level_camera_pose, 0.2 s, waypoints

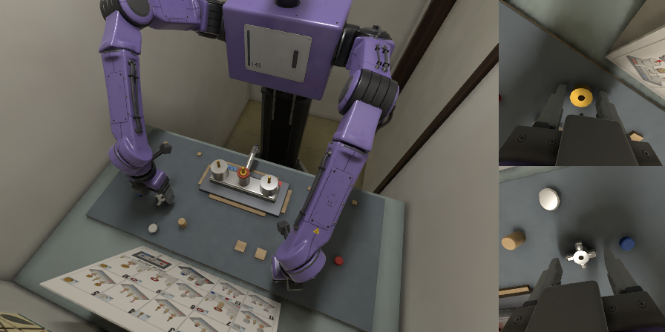R -287 684 353, 0 100 0, -93 0 36, 69. L 89 712 126, 0 100 1, -100 0 -3, 50. Base. Camera 744, -1 83 55, 100 2 0
R428671338500600500407500536069 L522678281500600501400500497050 B500500500

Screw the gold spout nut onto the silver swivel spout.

R428671338500600500407500537069 L522678281500600500400500498028
